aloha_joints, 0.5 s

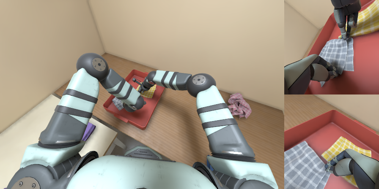R joints 98 0 57 68 40 -9 12, 550 78 34, -32 50 -80, 87 -18 -46, 0, tips 11 36 104, 19 39 104, 5 42 104, -8 37 47. L joints 112 -2 40 116 68 19 61, 443 133 20, 0 0 -100, -80 -60 0, 0, tips 13 -36 105, 19 -39 104, 5 -36 104, -8 -34 50. Torso joints 716. Base. Head 5 55. Camera 127 6 638, 57 5 -82, 9 -100 0
[1.955, -0.038, 0.700, 2.028, 1.180, 0.337, 1.060, 0.00, 0.013, -0.036, 0.105, 0.019, -0.039, 0.104, 0.005, -0.036, 0.104, -0.008, -0.034, 0.050, 1.707, -0.008, 0.991, 1.195, 0.693, -0.149, 0.212, 0.00, 0.011, 0.036, 0.104, 0.019, 0.039, 0.104, 0.005, 0.042, 0.104, -0.008, 0.037, 0.047, 0.716, 0.000, 0.000, 0.000, 0.088, 0.961]

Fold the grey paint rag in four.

[2.055, -0.001, 0.741, 2.077, 1.188, 0.270, 1.031, 0.00, 0.015, -0.058, 0.095, 0.017, -0.031, 0.100, 0.003, -0.029, 0.100, -0.008, -0.035, 0.048, 1.707, -0.007, 0.991, 1.195, 0.693, -0.149, 0.212, 0.00, 0.015, 0.056, 0.095, 0.016, 0.029, 0.100, 0.004, 0.035, 0.100, -0.008, 0.036, 0.047, 0.716, 0.000, 0.000, 0.000, 0.087, 0.961]
